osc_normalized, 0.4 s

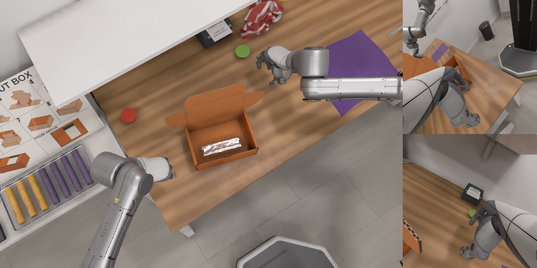R 740 -252 108, 1 16 -99, 100 -6 0, 37, tips 13 14 134, 17 88 135, 7 47 80, -11 44 71. L 619 225 135, 13 14 -98, 26 95 17, 41, tips 12 -12 134, 16 -90 135, 7 -47 80, -11 -43 71. Base. Camera 362 193 1136, 29 -14 -95, -53 -85 -3

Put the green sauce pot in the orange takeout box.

[0.264, -0.052, -0.065, -0.117, -0.148, 0.414, 0.28, 0.000, 0.000, 0.000, 0.000, 0.000, 0.000, 0.000, 0.000, 0.000, 0.000, 0.000, 0.000, 0.000, 0.000, 0.000, 0.000, 0.000, 0.000, 0.22, 0.000, 0.000, 0.000, 0.000, 0.000, 0.000, 0.000, 0.000, 0.000, 0.000, 0.000, 0.000, 0.000, 0.000, 0.000]
